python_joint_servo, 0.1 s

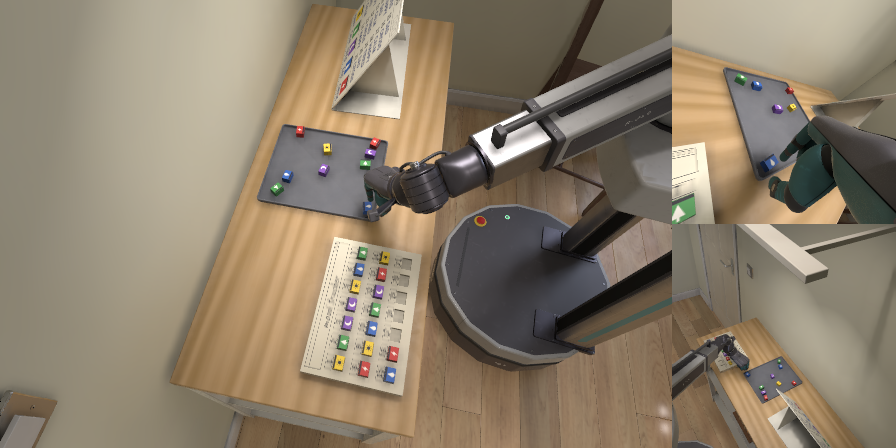R joints -40 76 83 -38 -77 95, 557 281 72, 0 0 -100, 69 -72 0, 10, tips 15 27 121, 15 68 123, 6 36 87, -9 31 78, -18 32 70. Torso joints 705. Base. Camera 496 779 855, 14 -47 -87, -95 -31 1
arm.servo_j([-0.693, 1.335, 0.083, -0.661, -1.343, 1.660])
arm.gripper.move(0.010)
arm.move_thumb(0.015, 0.027, 0.121)
arm.move_index(0.015, 0.068, 0.123)
arm.move_middle(0.006, 0.036, 0.087)
arm.move_ring(-0.009, 0.031, 0.078)
arm.move_little(-0.018, 0.032, 0.070)
torso.move(0.705)
base.move(0.000, 0.000, 0.000)

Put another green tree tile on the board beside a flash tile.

arm.servo_j([-0.601, 1.335, 0.085, -0.659, -1.372, 1.697])
arm.move_thumb(0.014, 0.027, 0.122)
arm.move_little(-0.018, 0.032, 0.071)
